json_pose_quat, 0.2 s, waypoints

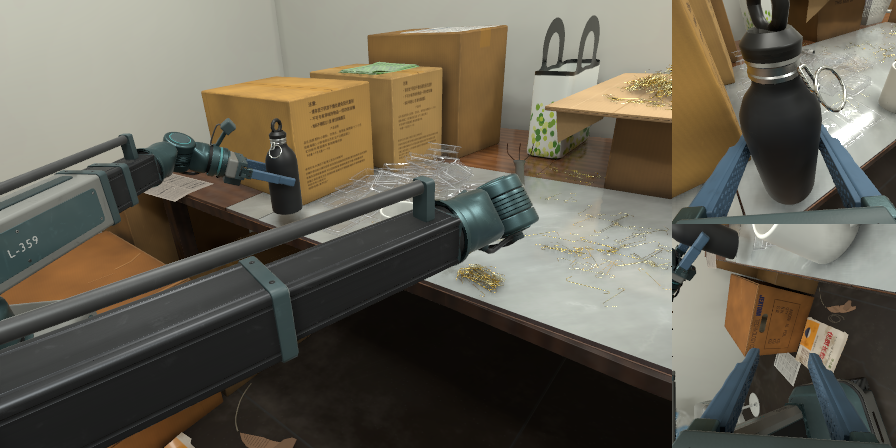R 575 351 70, -62 53 -58, 52 -28 -81, 56. L 414 708 113, 88 26 -40, 28 -96 -1, 68. Camera 515 -265 441, 0 90 -43, 100 -5 -9
{"right": {"position": [0.575, 0.351, 0.070], "rotation": [0.426, -0.784, -0.421, 0.166], "gripper": 0.056}, "left": {"position": [0.414, 0.708, 0.113], "rotation": [0.081, -0.829, -0.117, -0.540], "gripper": 0.068}}

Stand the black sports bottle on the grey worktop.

{"right": {"position": [0.576, 0.351, 0.047], "rotation": [0.432, -0.781, -0.419, 0.168]}, "left": {"position": [0.414, 0.707, 0.090], "rotation": [0.082, -0.825, -0.116, -0.547], "gripper": 0.057}}
